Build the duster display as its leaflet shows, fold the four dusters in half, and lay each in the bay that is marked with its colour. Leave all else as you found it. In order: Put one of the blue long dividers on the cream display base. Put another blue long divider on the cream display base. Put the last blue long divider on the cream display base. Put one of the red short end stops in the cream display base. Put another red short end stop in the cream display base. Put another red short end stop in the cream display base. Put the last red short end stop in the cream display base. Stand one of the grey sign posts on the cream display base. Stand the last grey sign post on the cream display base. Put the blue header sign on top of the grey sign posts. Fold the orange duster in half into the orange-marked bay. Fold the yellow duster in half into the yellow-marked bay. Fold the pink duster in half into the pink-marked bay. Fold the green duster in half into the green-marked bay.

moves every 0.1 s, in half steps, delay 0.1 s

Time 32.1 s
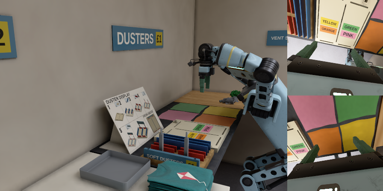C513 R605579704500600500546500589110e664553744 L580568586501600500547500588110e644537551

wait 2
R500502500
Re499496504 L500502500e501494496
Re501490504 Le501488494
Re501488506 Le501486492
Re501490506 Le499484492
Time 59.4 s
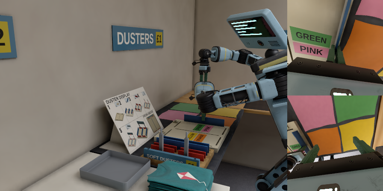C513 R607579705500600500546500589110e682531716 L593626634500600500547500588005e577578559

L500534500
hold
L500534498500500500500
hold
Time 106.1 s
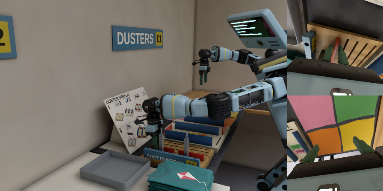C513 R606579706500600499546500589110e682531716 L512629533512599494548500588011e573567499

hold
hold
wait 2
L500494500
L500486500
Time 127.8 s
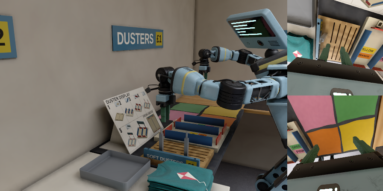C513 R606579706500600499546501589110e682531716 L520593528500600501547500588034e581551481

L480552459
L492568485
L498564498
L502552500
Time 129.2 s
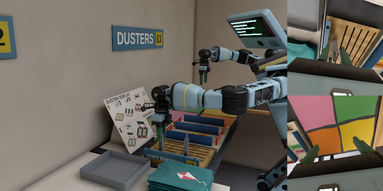C513 R606579706500600499546500589110e682531716 L516612520499600500548501588034e582556479

hold
hold
hold
hold
L500494500
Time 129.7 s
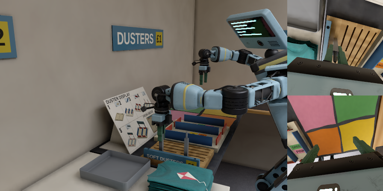C513 R606579706500600499546500589110e682531716 L516612520499600500548501588015e582556479

L500486500
L500472500
L500460500
L500444500
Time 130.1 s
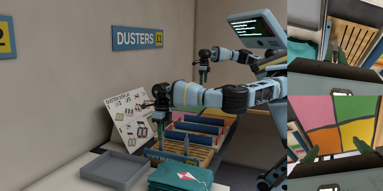C513 R606579706500600499546500589110e682531716 L516606520499600500548501588015e582555479

L501436504
L507438525
L511450550e487478518
L517472569e485486524
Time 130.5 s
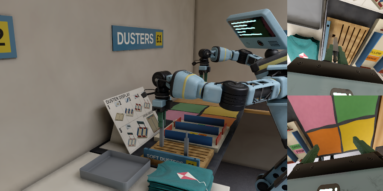C513 R606579706500600500546500589110e682531716 L517594526499600499548501588015e580551482

L521490580
L521500582
L523502584
L523500584
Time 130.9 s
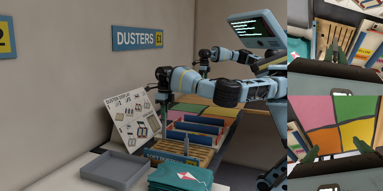C513 R606579706500600499546500589110e682531716 L522592543499600499548501588015e576551489

L523500584
L521500584e482496544
L521500584502500498500
L521500582
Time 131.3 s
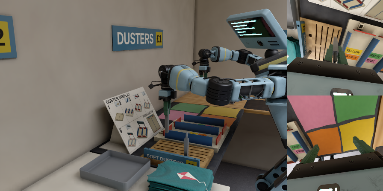C513 R606579706500600500546500589110e682531716 L527592562499600500548501588015e571551500

L523502582
L523500584
L523500584
L521500582e489494561
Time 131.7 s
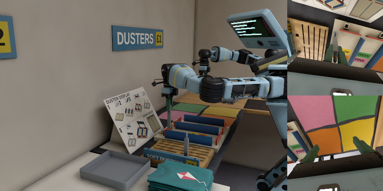C513 R606579706500600499546500589110e682531716 L532592580500600500548500588015e567552513

L521500582e491492563
L521498584e495494568
L523500584
L523498584
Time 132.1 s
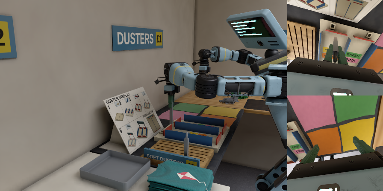C513 R606579706500600500546500589110e682531716 L537592599500600500548500588015e566550528

L523502582
L523500582
L523500582
L521500582
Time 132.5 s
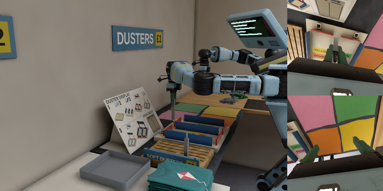C513 R606579706500600499546500589110e682531716 L542593617500600500548500588015e568550545

L521500584502500502500e521488578
L523500584
L523500580
L519514567
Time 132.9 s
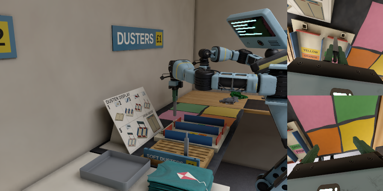C513 R606579706500600499546500589110e682531716 L547593635500600500548500588015e574548563

L513528552
L506538527
L501538506
L498530498
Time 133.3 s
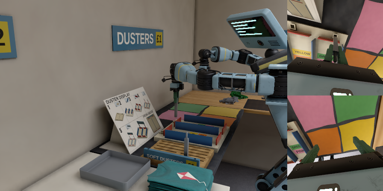C513 R606579706500600499546500589110e682531716 L549600642499600500548500588015e577552570

L498520500
L500508500
hold
hold
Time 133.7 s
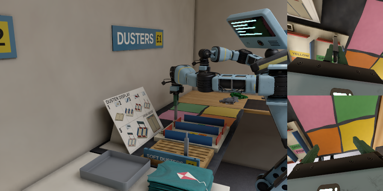C513 R606579706500600499546500589110e682531716 L549603642499600501548500588015e577553570

hold
L498502500
L498506502
L500512502498500498500
L500514500
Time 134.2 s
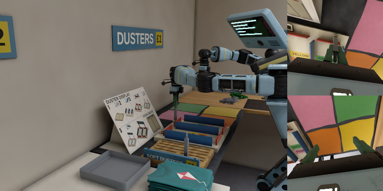C513 R606579706500600499546500589110e682531716 L548604642500600500548500588015e578554571

L500514500
L500514500
L500516500
L500516500
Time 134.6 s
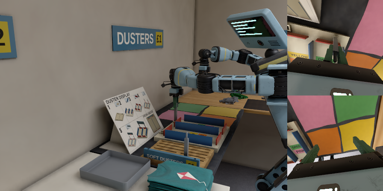C513 R606579706500600499546500589110e682531716 L548607642500600500548500588015e578556571

L500514500
L500514500
L500516498
L500514498
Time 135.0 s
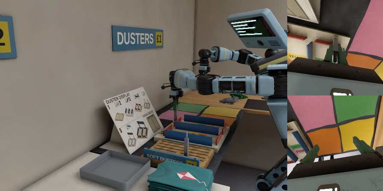C513 R606579706500600499546500589110e682531716 L548611642500600500548500588015e578558571

L500512500
L500508500
hold
hold
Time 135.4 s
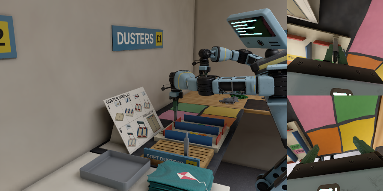C513 R607579706500600499546500589110e682531716 L548612642500600500548500588015e578558571

L500502498
L500500498500500500521
hold
hold
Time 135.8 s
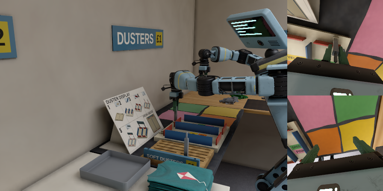C513 R606579706500600499546500589110e682531716 L548612642500600500548500588035e578558571

hold
hold
hold
hold
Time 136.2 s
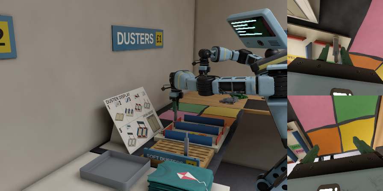C513 R606579706500600499546500589110e682531716 L548612642500600500548500588036e578558571

hold
hold
hold
L502500498
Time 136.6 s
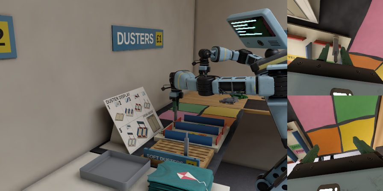C513 R606579706500600499546500589110e682531716 L548612642500600500548500588036e578558571

L506498497e493494493
L515498492
L522498489
L529498482
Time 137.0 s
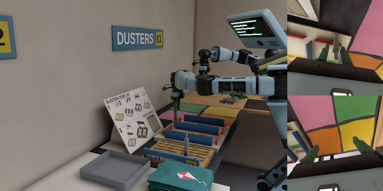C513 R606579706500600499546500589110e682531716 L552611641500600500548500588036e576558567

L534498474
L528498461
L517498448
L501498432
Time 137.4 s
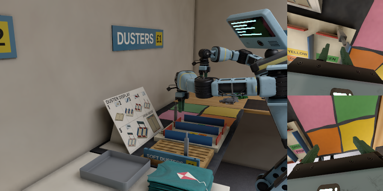C513 R607579706500600499546501589110e682531716 L557611632500600500548500588036e571560556

L488500424e478498424
L481500419e481496421
L480500414e485498417
L482502411
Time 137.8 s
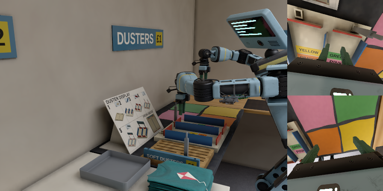C513 R606579706500600499546501589110e682531716 L554611614500600500548500588036e567560538

L482498413
L480500412
L480500414
L480500412
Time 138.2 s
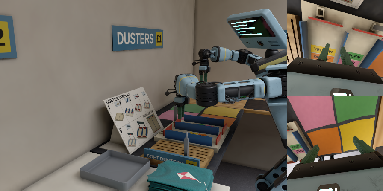C513 R606579706500600499546501589110e682531716 L550611595500600501548500588036e567560520

L480500410e511492423
L482500413e514490425
L482500415e518492430
L480500414
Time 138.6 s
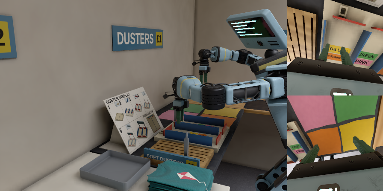C513 R606579706500600499546501589110e682531716 L545611576500600500548500588036e570559502

L480500412
L480500412
L480500410
L482500413
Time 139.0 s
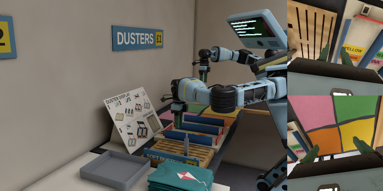C513 R606579706500600499546501589110e682531716 L541611556500600500548500588036e577558487

L482500415
L480500412
L480500412
L480500412
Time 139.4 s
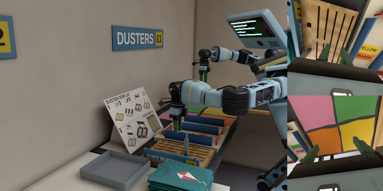C513 R606579706500600499546501589110e682531716 L536611537500600500548500588036e584557476

L482500413e534486460
L484500415
L487500421
L501502432
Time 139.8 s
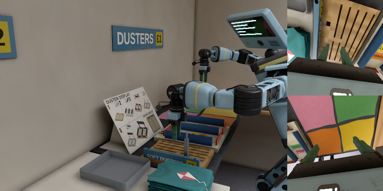C513 R607579706500600499546501589110e682531716 L533611519500600500548500588036e592554468

L516502442
L528502457
L534502470
L533502480
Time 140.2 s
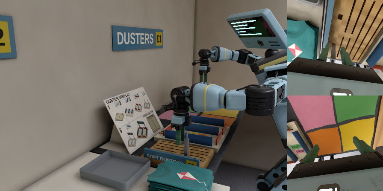C513 R607579706500600499546501589110e682531716 L538611509500600500548500588036e599552461

L526502487
L517502492
L509502495
L505500497
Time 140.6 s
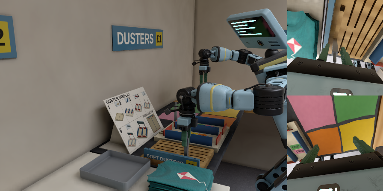C513 R607579706500600499546500589110e682531716 L542612506500600500548500588036e603551459

hold
L500500500
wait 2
L500502500500500502500
L498502500500500502464
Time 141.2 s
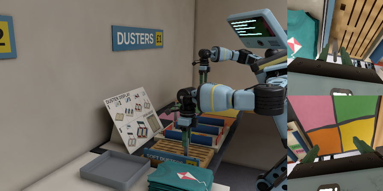C513 R606579706500600499546500589110e682531716 L542612506500600500548500588036e603551458

hold
hold
hold
hold
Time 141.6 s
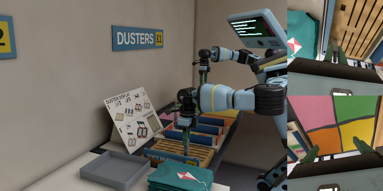C513 R606579706500600499546500589110e682531716 L542612506499600500548500588015e603551458

hold
L500494500
L500486500
L502472500
L500458500
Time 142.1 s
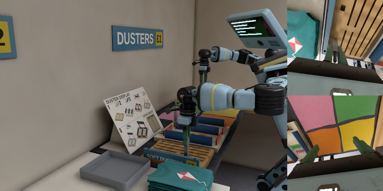C513 R606579706500600499546500589110e682531716 L542609506499600500548500588015e604551458

L500444502
L499436506
L494438527
L489452551
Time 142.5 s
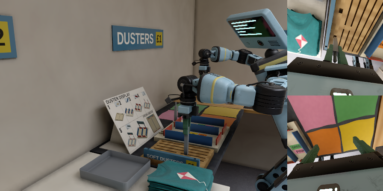C513 R607579706500600500546500589110e682531716 L542596509499600500548500588015e602550460

L482474570
L480492582
L480500586e444500551
L480502584
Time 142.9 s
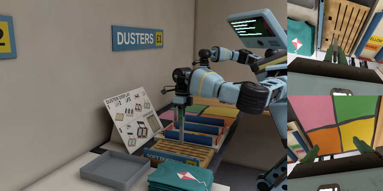C513 R606579706500600500546500589110e682531716 L538593526499600500548501588015e590551470

L480500584
L482500586
L480500586
L480502586
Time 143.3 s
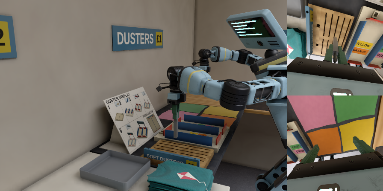C513 R606579706500600500546500589110e682531716 L534592545499600500548501588015e579552483

L480502584
L480500584
L480500584
L480500586
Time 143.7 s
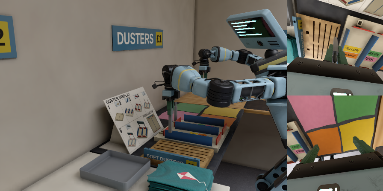C513 R606579706500600500546500589110e682531716 L529593563499600500548500588015e571553500

L482500586e477492580
L482500586
L480500584
L481504580
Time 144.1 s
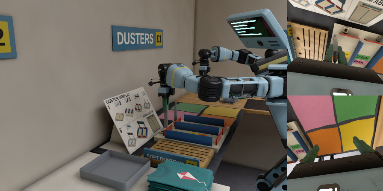C513 R606579706500600500546500589110e682531716 L525593582500600500548500588015e567552518

L484514568
L489526551
L494536527
L497540508
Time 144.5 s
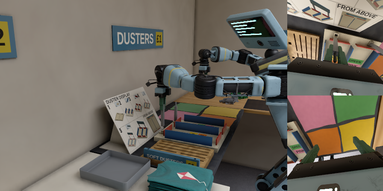C513 R606579706500600499546500589110e682531716 L523598594499600500548501588015e566553531

L498532498
L500518498
L500506500
L500502500
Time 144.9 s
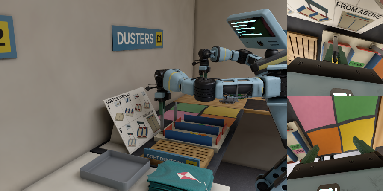C513 R606579706500600499546500589110e682531716 L522603594499600500548500588015e566556530

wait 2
L502502500
L502506502
L500512502
L500514500
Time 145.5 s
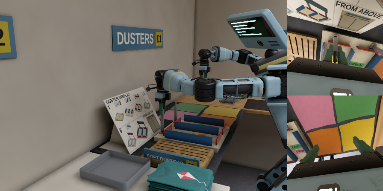C513 R606579706500600499546500589110e682531716 L523604594499600500548500588015e566557530

L500514500
L500514500
L502516500
L500514500e500500498
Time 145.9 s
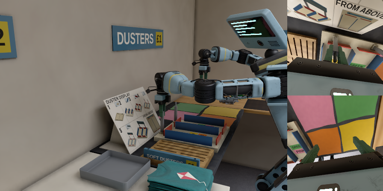C513 R606579706500600499546500589110e682531716 L523607594499600500548500588015e566558530

L500514500
L500514500
L500514500
L500514500
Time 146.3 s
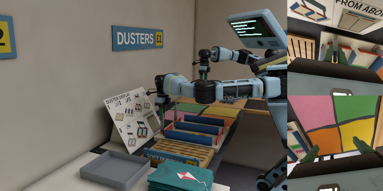C513 R606579706500600499546500589110e682531716 L523610594499600500548500588015e566559530

L500512500
L500508500
hold
L500506500
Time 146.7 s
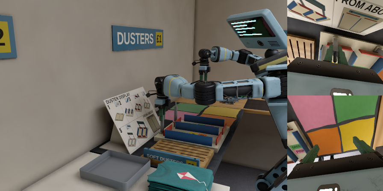C513 R607579706500600499546500589110e682531716 L523612594499600500548500588015e566560530

hold
hold
L500502500
L500500500500500500519
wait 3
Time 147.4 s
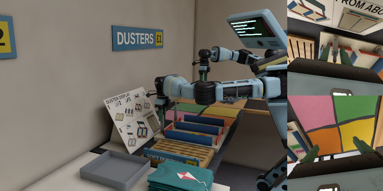C513 R606579706500600499546500589110e682531716 L523612594499600500548500588034e566560530

hold
hold
hold
hold
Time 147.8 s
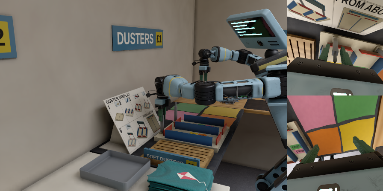C513 R606579706500600499546500589110e682531716 L523612594499600500548500588034e566560530

hold
hold
L505500497
L511500495
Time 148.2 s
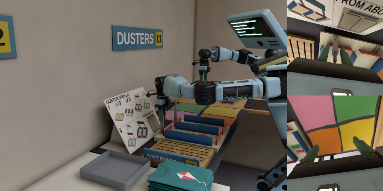C513 R606579706500600499546500589110e682531716 L523612594499600500548500588034e566560529

L518500490
L526500485
L534500476
L539502467
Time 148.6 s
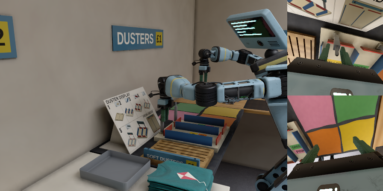C513 R606579706500600499546501589110e682531716 L528612591499600500548500588034e567561523

L529502450
L515500433e509494433
L503500420
L494502414
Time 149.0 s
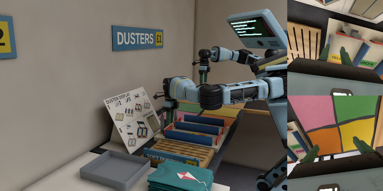C513 R606579706500600499546501589110e682531716 L532612577499600500548500588034e569560508

L492502412
L492500412
L492500414
L490500414
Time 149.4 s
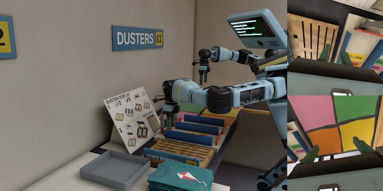C513 R606579706500600499546501589110e682531716 L531612557499600500548500588034e574560493

L490502412
L492502412e530486446
L492500414
L492500414
